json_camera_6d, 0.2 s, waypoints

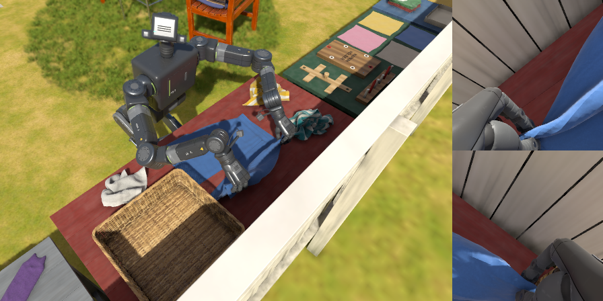R 53 136 1180, -1 62 79, 72 55 -42, 1, tips 15 33 124, 21 49 125, 8 50 126, -13 48 122, -28 49 109. L 262 -41 1427, -2 61 79, -72 -55 41, 1, tips 16 -34 125, 22 -50 126, 8 -50 126, -13 -48 122, -28 -49 109. Base. Camera 1951, 2 -61 -79
{"right": {"position": [0.053, 0.136, 1.180], "rotation": [0.692, -0.561, 0.455, 0.722, 0.550, -0.419], "gripper": 0.001, "thumb": [0.015, 0.033, 0.124], "index": [0.021, 0.049, 0.125], "middle": [0.008, 0.050, 0.126], "ring": [-0.013, 0.048, 0.122], "little": [-0.028, 0.049, 0.109]}, "left": {"position": [0.262, -0.041, 1.427], "rotation": [-0.692, 0.563, -0.452, -0.722, -0.554, 0.414], "gripper": 0.001, "thumb": [0.016, -0.034, 0.125], "index": [0.022, -0.050, 0.126], "middle": [0.008, -0.050, 0.126], "ring": [-0.013, -0.048, 0.122], "little": [-0.028, -0.049, 0.109]}, "base": [0.000, 0.000, 0.000]}

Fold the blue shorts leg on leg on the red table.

{"right": {"position": [0.037, 0.110, 1.173], "rotation": [0.691, -0.561, 0.455, 0.722, 0.553, -0.415], "gripper": 0.000, "thumb": [0.020, 0.070, 0.106], "index": [0.018, 0.028, 0.115], "middle": [0.005, 0.039, 0.119], "ring": [-0.012, 0.047, 0.122], "little": [-0.028, 0.049, 0.109]}, "left": {"position": [0.258, -0.049, 1.424], "rotation": [-0.692, 0.564, -0.452, -0.722, -0.556, 0.412], "gripper": 0.000, "thumb": [0.020, -0.073, 0.105], "index": [0.019, -0.030, 0.115], "middle": [0.005, -0.039, 0.120], "ring": [-0.012, -0.048, 0.121], "little": [-0.028, -0.049, 0.109]}, "base": [0.000, 0.000, 0.000]}
